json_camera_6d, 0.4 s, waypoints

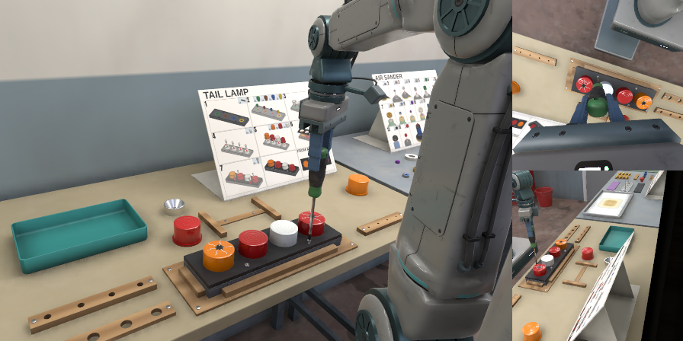R 119 -18 750, -5 91 40, -54 31 -78, 31. Base. Camera 1351, 6 -92 -40
{"arm": {"position": [0.119, -0.018, 0.750], "rotation": [0.841, 0.260, -0.474, -0.538, 0.314, -0.782], "gripper": 0.031}, "base": [0.000, 0.000, 0.000]}

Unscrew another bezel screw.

{"arm": {"position": [0.118, -0.012, 0.750], "rotation": [0.997, 0.031, 0.074, 0.055, 0.403, -0.913], "gripper": 0.000}, "base": [0.000, 0.000, 0.000]}
